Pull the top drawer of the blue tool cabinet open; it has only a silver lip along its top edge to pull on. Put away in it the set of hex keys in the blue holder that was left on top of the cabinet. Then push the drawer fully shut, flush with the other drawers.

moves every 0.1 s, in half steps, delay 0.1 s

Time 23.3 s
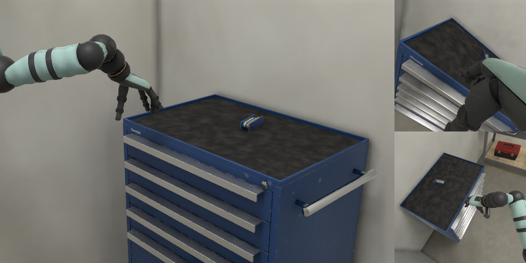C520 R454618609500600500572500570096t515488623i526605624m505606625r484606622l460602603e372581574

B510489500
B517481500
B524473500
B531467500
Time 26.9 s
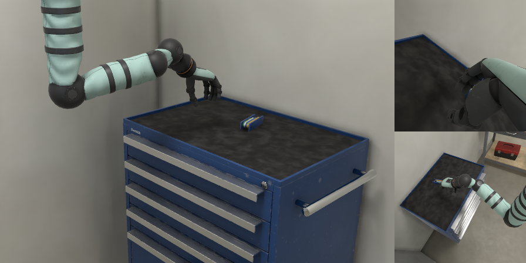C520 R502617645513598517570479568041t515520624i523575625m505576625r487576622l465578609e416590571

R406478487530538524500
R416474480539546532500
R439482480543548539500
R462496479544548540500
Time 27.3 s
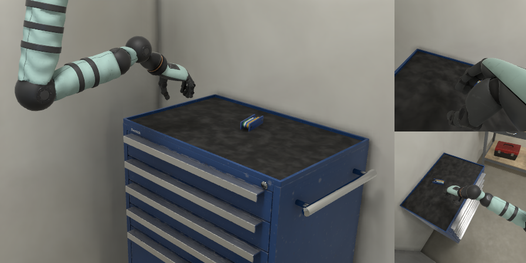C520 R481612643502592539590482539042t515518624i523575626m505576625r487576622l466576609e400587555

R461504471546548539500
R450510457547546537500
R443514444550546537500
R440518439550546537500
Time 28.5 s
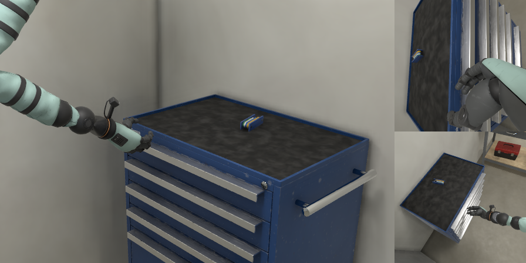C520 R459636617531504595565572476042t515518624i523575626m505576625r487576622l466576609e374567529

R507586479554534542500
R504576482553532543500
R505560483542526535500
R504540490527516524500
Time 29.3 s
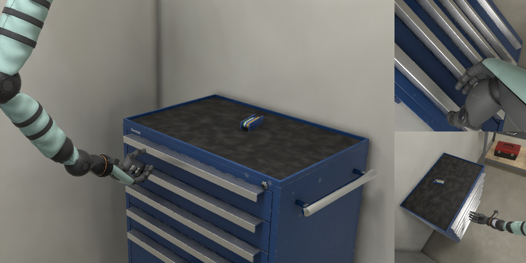C520 R461657611561477576528596507042t515518624i523575626m505576625r487576622l466576609e385577538

R513498513
R526498525
R536498535
R536500535
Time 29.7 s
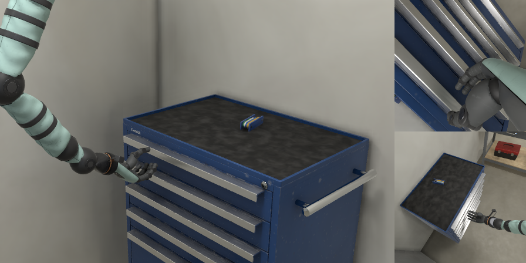C520 R466657615561477576528596507042t515518624i523575626m505576625r487576622l466576609e387579541

R534498533
R527496526501500499500
R513490513507500493500
R503486503513500487500
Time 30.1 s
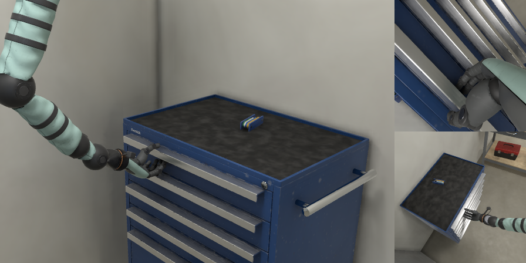C520 R472656621561475575529595508042t515518624i523575626m505576625r487576622l466576609e391581543

R497484497514500486500
R497484497515500484500
R496488496515500484500
R494492494513500487500
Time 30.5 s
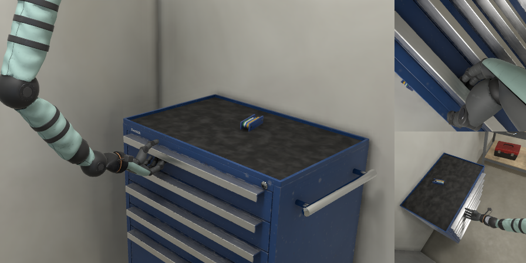C520 R471652620557460572540590518042t515518624i523575626m505576625r487576622l466576609e393582545

R486496486507500493500
R478500479
R473502474
R468502469i499493499
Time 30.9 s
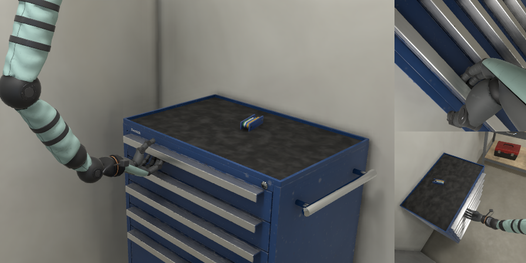C520 R469651618555453569544587523046t515518624i524582626m505576625r486578622l466576609e393583547

R458504460i499489499
R450504451494500503500i499486499m500498499r501494498
R443502444493500504500i499486499m500498499r501494498
R440500441496500504500i499488499m500499500r500495499
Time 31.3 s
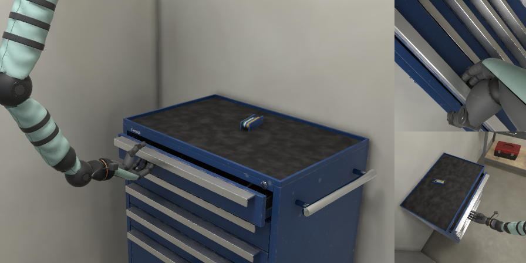C520 R461651611555454570544587522044t515518624i523579625m505576625r487576621l466576609e389581543

R434498436496500504500i499489499
R433498432i499489499
R430498432494500503500i499489499
R431498433i499489499
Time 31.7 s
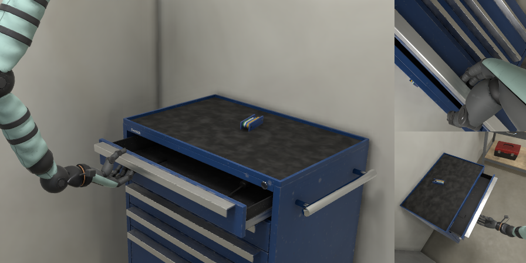C520 R447651597556458571542589520042t515519624i523576625m505575625r487574621l466576609e382574536

R431496433497500503500r500499500
R433496432496500504500
R437496439
R445496447496500501500i499489499r500499500
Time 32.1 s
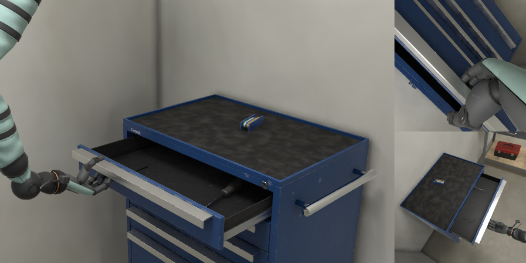C520 R433651583557461572539590518042t515519624i523576625m505575625r487574622l466576609e376568530

R461496460
R473498471r500500499
R486498486
Rr500501500
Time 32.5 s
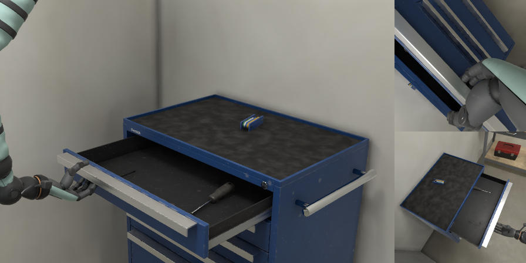C520 R425651576558462572538591517042t515519624i523575625m505575625r487574621l466576609e374565528

hold
hold
R501508499t500496500i499493499m500504500r500504500l499503500
R501518499t500493500i500498499m500507500r499507500l499505500
R499524499t500490500i500505500m500510500r499510500l499506500
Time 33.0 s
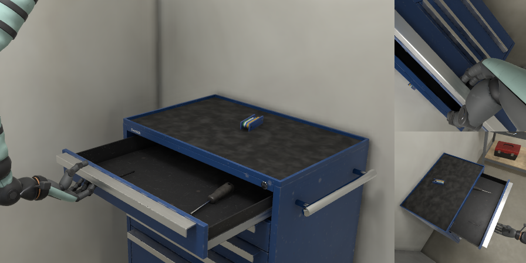C520 R425652576557462572539591517042t515518624i523573625m505576625r487576621l466577609e374566528

R493526496t500489500i501515501m500510500r499510500l498510500
R486518486t500491500i502516501m500509500r499509500l498509499
R476506476500502500500i501512500
R467498468501502499500
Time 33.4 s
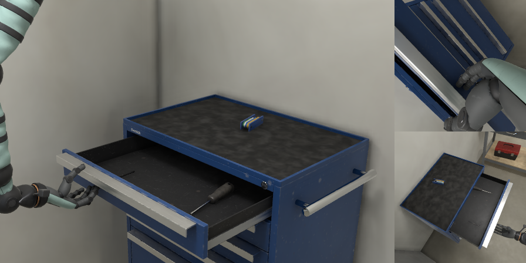C520 R424657574557462572539591517066t515505624i524585626m505588625r485589621l463590609e377570532

R466490469503500494500
R468466472498496482500t500499500
R470436479491494463500l499504499
R473414490481494445500
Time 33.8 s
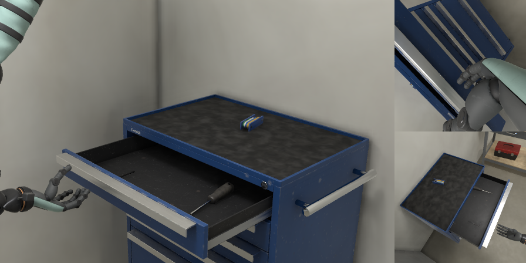C520 R416653568554458573545588517073t515503624i524591626m505591625r485591621l464587610e376569531

R480402506471494433500
R486400512465498427500
R487400513465502424500
R490406516465506424500
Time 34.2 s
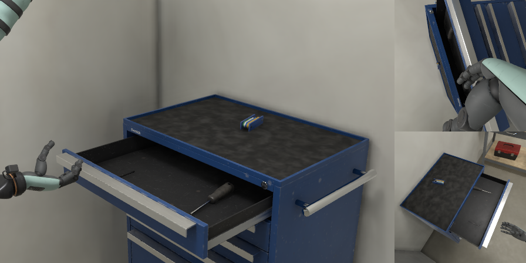C520 R411632568530455584580560504074t515502624i524591626m505591625r485591621l463590609e369560525

R497412520464508426500
R519434541457510436500
R546458564448514444500
R565480580443514450500
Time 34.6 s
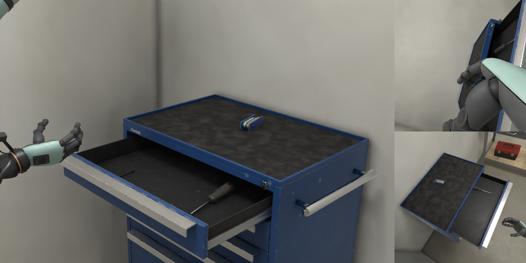C520 R410615574513471595599508488074t515502624i524591626m505591625r485591621l463590609e364551519

R575500584437512456500
R579510582434510459500
R579512582434510459500
R582514579429506461500
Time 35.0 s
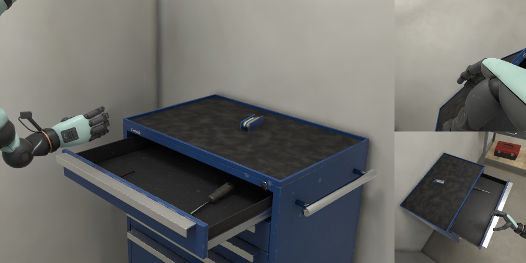C520 R426615592518511598593466486074t515502624i524591626m505591625r485591621l463590609e364550518

R585514579425502466500
R586512575423498467500
R587512574422494469500
R587510568422490469500
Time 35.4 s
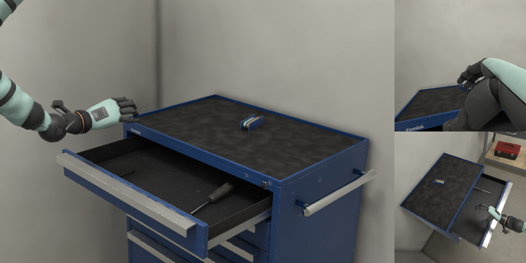C520 R445620609529554579579440512074t515502624i524591626m505591625r485591621l463590609e367555521

R584508565427486471500
R572504556445488482500
R556500546463492495500
R547500540470494499500e523544553
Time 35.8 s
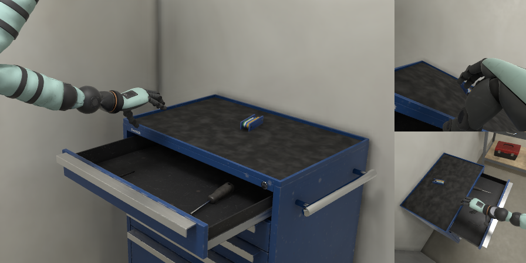C520 R463623622537580546564442550074t515502624i525591626m505591625r485591621l463590609e376567528

R560500550475494506500
R572498564478498514500
R582494562482506519500
R577494550488514519500
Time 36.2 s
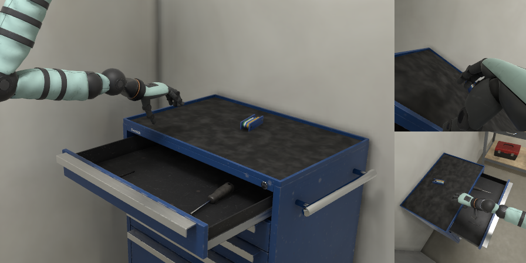C520 R476623633531590530564456563074t515502624i524591626m505591625r485591621l463590609e386579541

R570496537495522514500
R565496527500530511500
R563498522502534510500
R564498517503536508500
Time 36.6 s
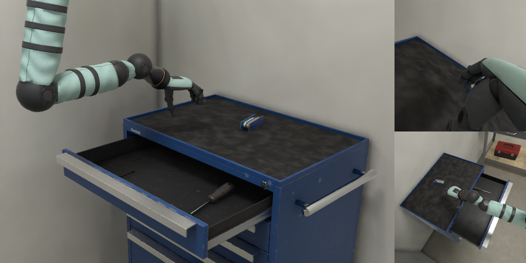C520 R494622642524595521580468550074t515502624i524591626m505591625r485591621l463590609e407589557

R564496515503536508500
R564496515503536508500
R565496516503536508500
R567496515503536508500
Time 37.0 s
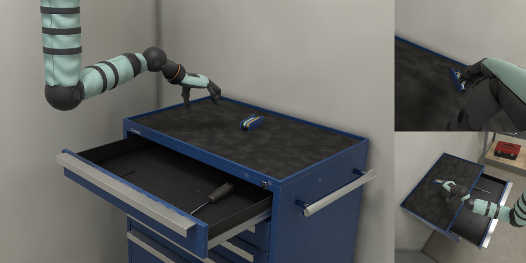C520 R506622646523596518592473529074t515502624i524591626m505591625r485591621l463590609e417590569

R567496515502536507500
R567498515502536507500
R567498515503536508500
R568496513503536508500
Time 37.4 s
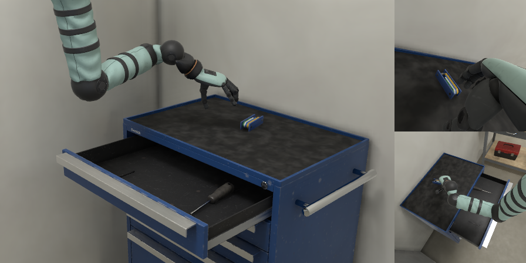C520 R521621649521597515598479502074t515502624i524591626m505591625r485591621l463590609e429589588

R567496515502534507500
R565496516502534507500
R560496513503532508500
R553496512502528507500
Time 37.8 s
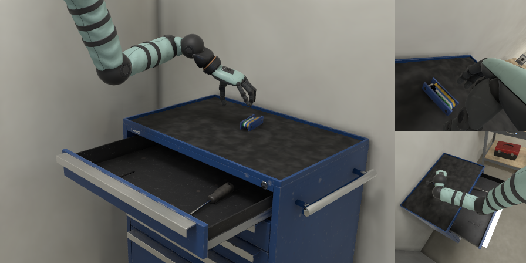C520 R536621652518598512596485475074t515502624i524591626m505591625r485591621l463590609e443582605

R540498508500522506500
R526498505501514504500
R513498501501508501500
R504500501
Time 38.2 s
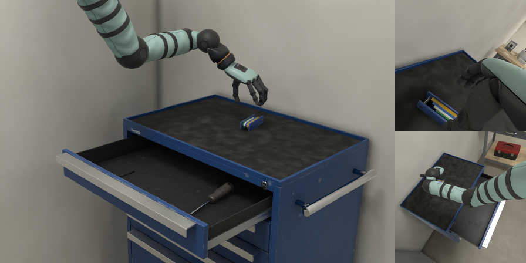C520 R545620654515598511591490459074t515502624i524591626m505591625r485591621l463590609e453573616

hold
hold
hold
hold
R504512504496498504500t500502500i500498500m500498500r500497500l500498501
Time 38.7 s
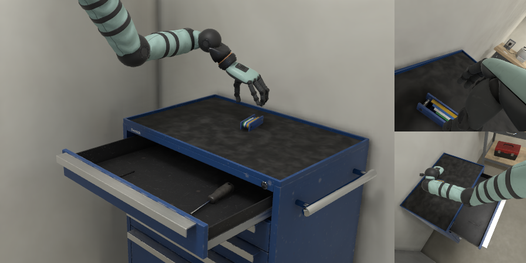C520 R545620654516598511590490457074t515502624i524591626m505591625r485591621l463590609e454573616

R507524510490496507500t500505500i500495500m500495500r501494500l501495501
R512534517487494510500m500495500
R512542520486492512500t500505500i500495500m500495500r500495500l501495500
R512540514487492510500t500504500i500495500m500495500r500495500l501496500
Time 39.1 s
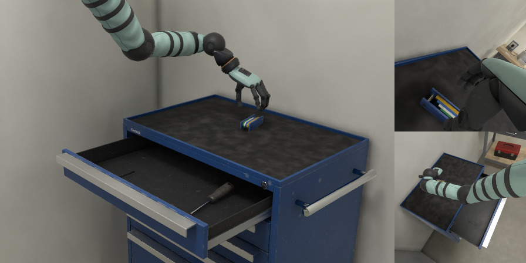C520 R547628657508600502592493462063t515507624i524586625m505585625r486585621l464584610e459567621

R506536508492494506500t500504500i500495500m500495500r500495500l501496500
R503536506496498504500t500504500i500495500m500495500r500495500l501496500
R501536501499500501500t500504500i500495500m500495500r500495500
R501532501t500504500i500495500m500495500r500495500l501496500
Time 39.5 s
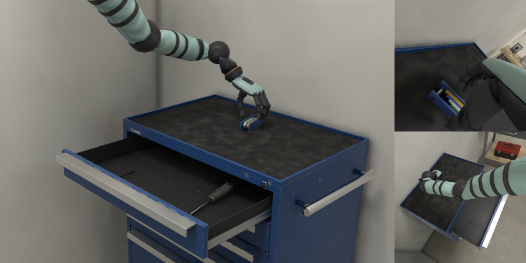C520 R548636659505600498593495465052t515512624i523579625m505579625r486578621l465579610e462563624

R499530499t500504500i500495500m500495500r500495500l501496500
R501516501t500504500i500495500m500495500r500495500
Rt500504500i499495500m500495500r500495500l501496500
Rt499504500i499495500m500495500r500496500l501496500
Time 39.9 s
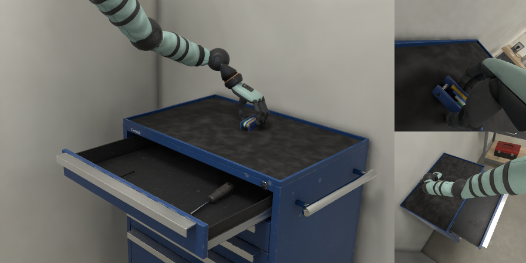C520 R548640659505600498593495465042t516516624i523574626m505573625r487573621l466575610e462562625

Rt499505500i500501500m500495500r500496500l501496500
Rt500505500i500502500m500495500r500496500l501496500
Rt501500500m500495500r500496500l501496500
Rt500502500i500498500m500499500r500496500l501495500
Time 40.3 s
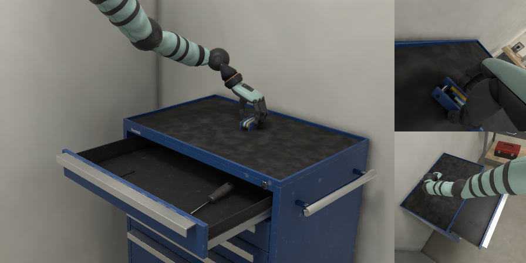C520 R548640659505600498593495465036t515520625i523573626m505568626r487568621l467570610e462562625

Rt501512498i499493499m500498499
Rt501522495i499488498m500496498
Rt502527492i499487496m500493497
Rt502525493r500496499
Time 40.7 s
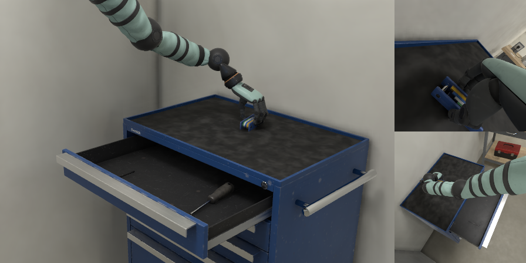C520 R548640659505600498593495465032t515523624i523571625m505568625r488565622l468566610e462562625

R500498500t502525493i499486497m500490497l500498500
R500494500i499486497
R500490500501500499500
R499482499t502526492m500491497
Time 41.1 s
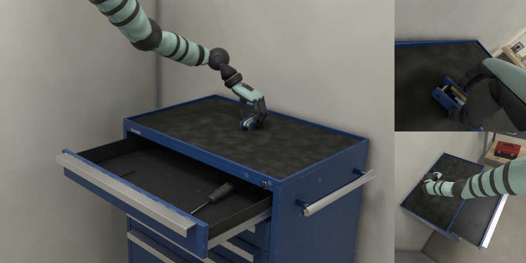C520 R548639659505600498593495465031t515523624i523570625m505567625r488565622l468564610e462563625

R497464497506500497500
R496446496508498494500
R484442490507496493500
R472448489507492493500
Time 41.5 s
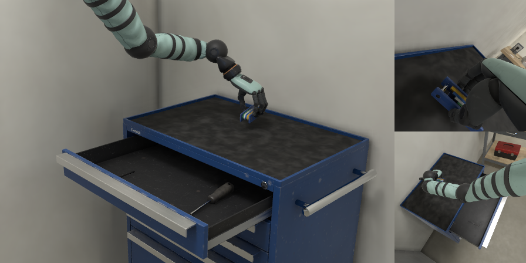C520 R547630658508600503594493465031t515523624i523570625m505567626r488565622l468564610e458567621

R456468488506480494500
R445486485500470494500
R436498483497466494500
R433500483499464496500
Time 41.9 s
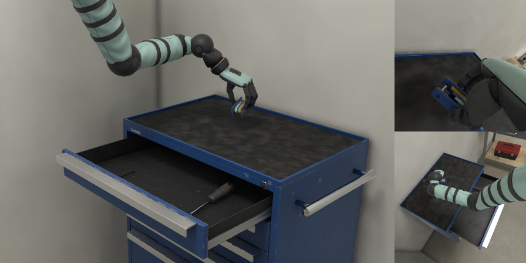C520 R537624655512599507598489482031t515523624i523570625m505567626r488565622l468564610e448578610

R429502478499464496500
R430502480497466494500
R429504481499466496500
R430504483499464496500
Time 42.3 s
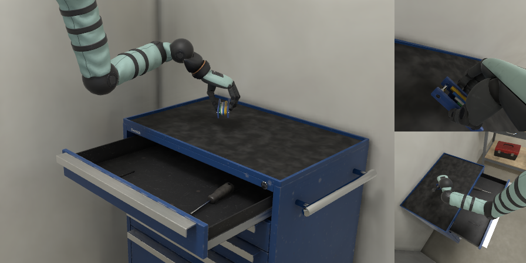C520 R521625651514599508598485509031t515523624i523570625m505567626r488565622l468564610e434587593

R430504480499464496500
R430504480499466496500
R430504480499466496500
R430504483499464496500
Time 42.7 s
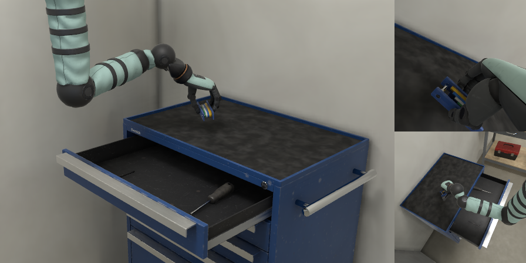C520 R505626646515598510592482536031t515523624i523570625m505567626r488565622l468564610e421591575

R430504480499464496500
R432502481500466497500
R440502484500470497500
R450502488500476497500
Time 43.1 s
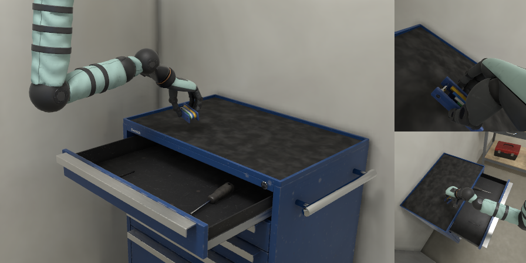C520 R490626642515598513578480559031t515523624i523570625m505567626r488565622l468564610e408589559

R465502491501482499500
R477502495501488499500
R490502499500494500500
hold
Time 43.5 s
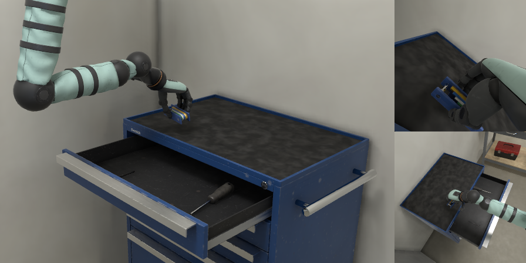C520 R483627640515598514570479568031t515523624i523570625m505567626r488565622l468564610e400587554

hold
hold
B499500500
B495494500
B487483500
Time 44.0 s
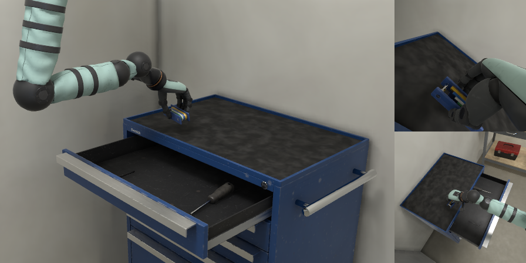C520 R483627640515598515570479568031t515523624i523570625m505567626r488565622l468564610e400587554

B478471500
B471463500
B467457500
B465455500
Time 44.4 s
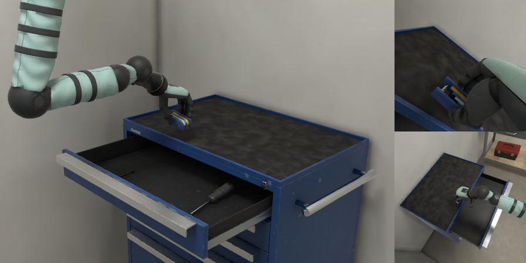C520 R485627623515598514570479568031t515523624i523570625m505567626r488565622l468564610e401587540

B467458500
B472464500
B479472500
B487483500
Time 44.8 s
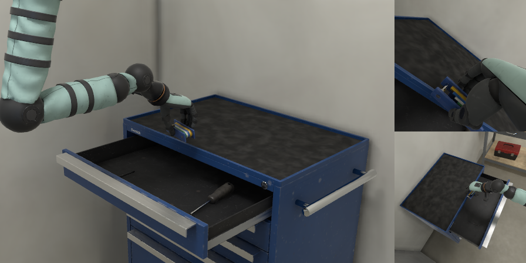C520 R488627600515598515570479568031t515523624i523570625m505567626r488565622l468564610e404587516

hold
hold
hold
hold
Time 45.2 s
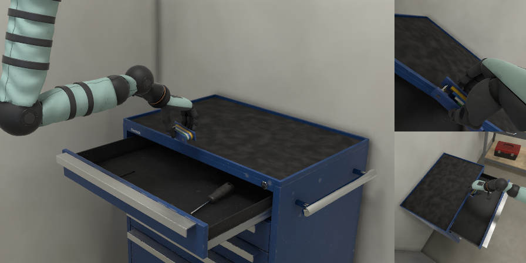C520 R488627597515598515570479568031t515523624i523570625m505567626r488565622l468564610e405587511

hold
R489502489499500501500
R476506476496500504500
R464516465494500506500
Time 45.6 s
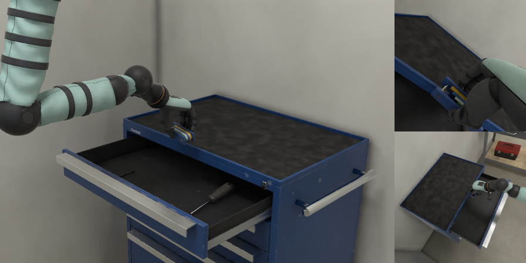C520 R486627595514598514570480568031t515523624i523570625m505567626r488565622l468564610e404586510

R461528462493500507500
R466550467492500509500
R477570475493500507500
R486578483493500507500
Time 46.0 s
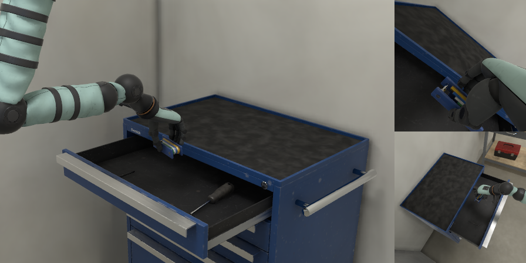C520 R478636588508599509571488569031t515523624i523570625m505567626r488565622l468564610e398583505

R490578490493500507500
R496572496496500504500
R496564496497500503500
R497556497
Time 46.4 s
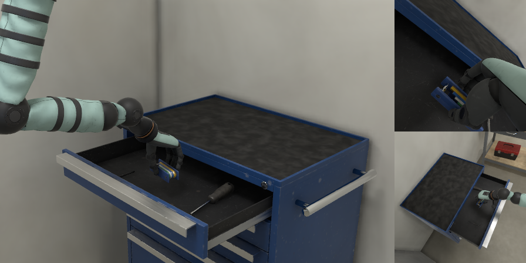C520 R476653585504600504572494570031t515523624i523570625m505567626r488565622l468564610e399584506

R499550499
R500542500
R500530500
R500516500
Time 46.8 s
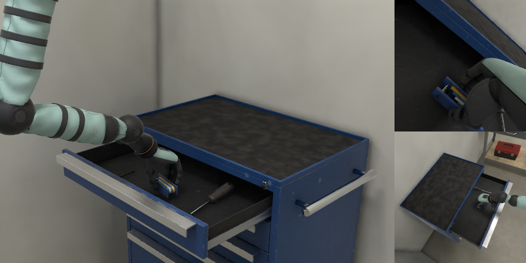C520 R476664585504600504572495570031t515523624i523570625m505567626r488565622l468564610e401585508

hold
hold
hold
R500502500
R500506500
